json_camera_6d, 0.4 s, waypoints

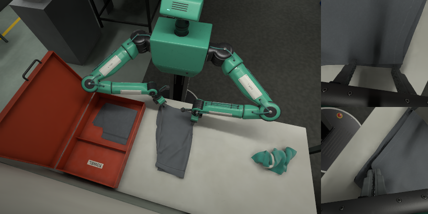R 33 -15 1227, 43 50 75, 47 59 -66, 3. L 243 89 1208, 3 45 89, 28 -86 42, 75. Base. Camera 1944, -4 -45 -89
{"right": {"position": [0.033, -0.015, 1.227], "rotation": [0.771, -0.637, -0.023, 0.468, 0.591, -0.657], "gripper": 0.003}, "left": {"position": [0.243, 0.089, 1.208], "rotation": [-0.960, -0.233, 0.154, 0.277, -0.863, 0.422], "gripper": 0.075}, "base": [0.000, 0.000, 0.000]}

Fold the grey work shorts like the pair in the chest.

{"right": {"position": [0.018, -0.020, 1.248], "rotation": [0.708, -0.702, -0.075, 0.436, 0.518, -0.736], "gripper": 0.002}, "left": {"position": [0.243, 0.090, 1.210], "rotation": [-0.963, -0.222, 0.153, 0.267, -0.867, 0.421], "gripper": 0.075}, "base": [0.000, 0.000, 0.000]}
